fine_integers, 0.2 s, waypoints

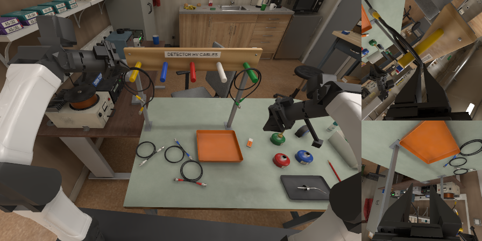R 457 -300 1064, 44 53 -72, -76 64 1, 33. L 515 242 1251, 68 -67 -29, 68 44 58, 5. Head 5 46. Camera 34 7 1508, 69 6 -72, 9 -100 0
45725,-30006,106378,-10153,21956,4206,3273,51529,24220,125066,12293,14069,-873,547,882,8021

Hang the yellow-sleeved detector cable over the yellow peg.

45722,-30005,106379,-10149,21965,4217,3273,53561,24648,124471,12257,13984,-789,0,881,8022
